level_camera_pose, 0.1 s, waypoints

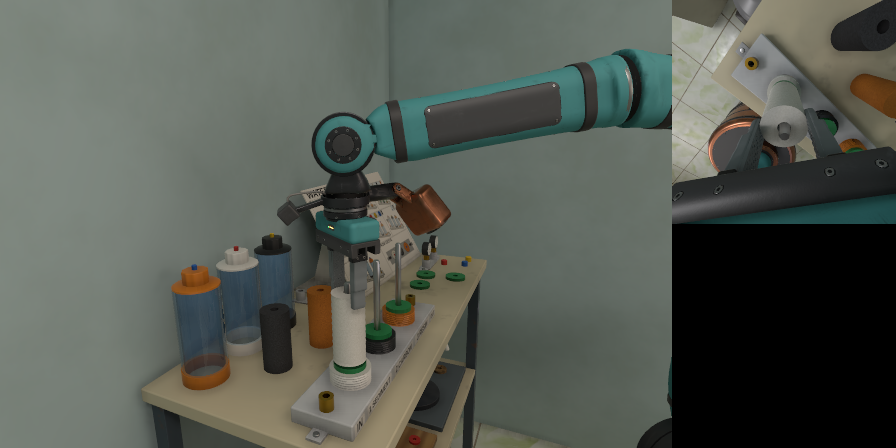R 9 251 607, 0 100 0, -48 0 88, 49. Camera 421, -1 23 97, 100 3 0
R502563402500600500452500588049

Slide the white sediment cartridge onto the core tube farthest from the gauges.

R502564402500600500452500588039
